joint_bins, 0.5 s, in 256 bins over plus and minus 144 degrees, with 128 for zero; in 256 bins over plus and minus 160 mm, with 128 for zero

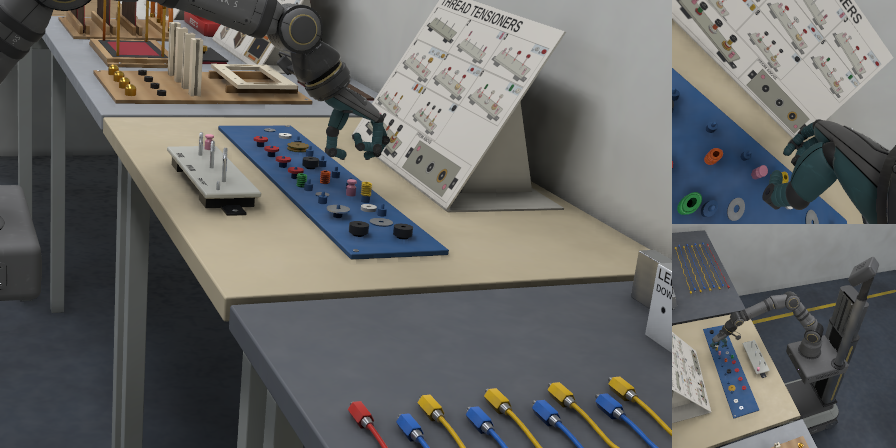R joints 39 33 38 82 -27 35 10, 614 -90 60, 0 0 -100, 100 -8 0, 15, tips 14 20 91, 14 58 92, 5 37 62. Torso joints 439. Base. Camera 35 -1536 470, 34 89 -31, 94 -33 8

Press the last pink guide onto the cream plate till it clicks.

126 130 125 131 126 123 130 48 128 128 128 128 128 128 128 128 128 128 128 128 128
